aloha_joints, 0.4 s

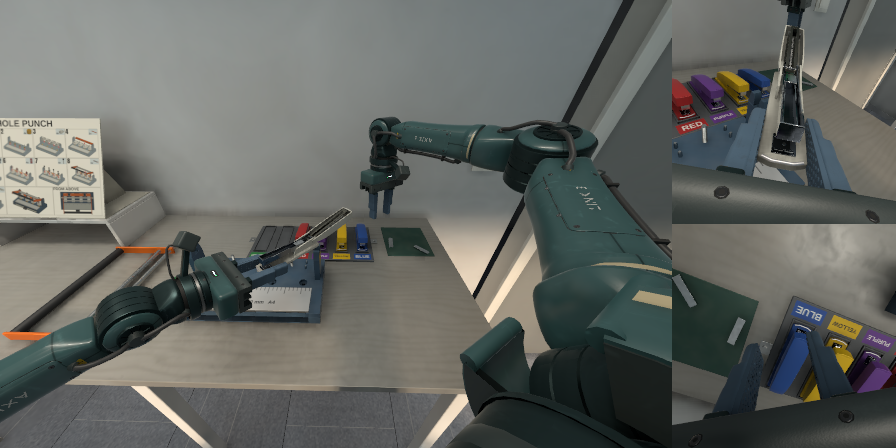R joints 113 53 -116 69 -73 92 9, 517 -417 1026, -8 1 -100, -7 100 2, 40. L joints 66 34 -79 112 -112 16 2, 440 -98 1043, 25 -95 -20, -97 -25 0, 34. Torso joints 397. Base. Camera 107 -44 1344, 72 -41 -55, -49 -87 0
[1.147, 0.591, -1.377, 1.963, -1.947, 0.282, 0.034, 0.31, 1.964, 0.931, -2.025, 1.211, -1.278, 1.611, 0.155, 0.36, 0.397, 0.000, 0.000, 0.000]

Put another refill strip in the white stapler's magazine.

[1.146, 0.591, -1.377, 1.962, -1.946, 0.277, 0.032, 0.18, 1.794, 0.958, -2.050, 1.058, -1.296, 1.402, 0.462, 0.36, 0.397, 0.000, 0.000, 0.000]
